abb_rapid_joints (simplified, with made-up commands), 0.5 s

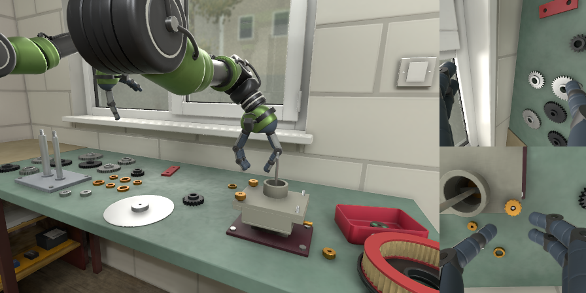R joints -2 -1 94 -40 -90 -92, 458 -279 141, 1 0 -100, -6 100 0, 38, tips 0 -28 146, 12 27 146, -12 26 147. L joints 5 2 112 -1 -111 -6, 562 261 288, 69 1 -72, -72 1 -69, 126, tips 0 75 145, 12 -74 147, -12 -74 147. Torso joints 823. Base. Camera -121 -441 315, 89 41 -21, 42 -91 2
T_ROB_R: MoveAbsJ [-1.7,-1.5,93.7,-39.7,-90.2,-92.5], v10, fine, tool0;
T_ROB_R: g_MoveTo 37.7;
T_ROB_R: Set_thumb [0.0,-28.0,145.5];
T_ROB_R: Set_index [11.5,27.4,146.0];
T_ROB_R: Set_middle [-11.5,26.2,146.8];
T_ROB_L: MoveAbsJ [5.4,2.2,112.2,-0.8,-110.6,-5.7], v10, fine, tool0;
T_ROB_L: g_MoveTo 126.1;
T_ROB_L: Set_thumb [0.0,75.2,145.4];
T_ROB_L: Set_index [11.5,-74.1,146.5];
T_ROB_L: Set_middle [-11.5,-74.1,146.5];
Set_torso [823.0];
Set_base [0.0,0.0,0.0];

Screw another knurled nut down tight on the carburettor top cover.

T_ROB_R: MoveAbsJ [1.3,11.8,74.8,-30.4,-109.3,-51.8], v200, fine, tool0;
T_ROB_R: g_MoveTo 37.1;
T_ROB_R: Set_thumb [0.0,-27.9,145.6];
T_ROB_R: Set_index [11.5,26.0,147.0];
T_ROB_R: Set_middle [-11.5,26.3,146.7];
T_ROB_L: MoveAbsJ [5.4,2.1,112.4,-0.8,-110.6,-5.7], v10, fine, tool0;
Set_base [-0.1,0.0,0.0];
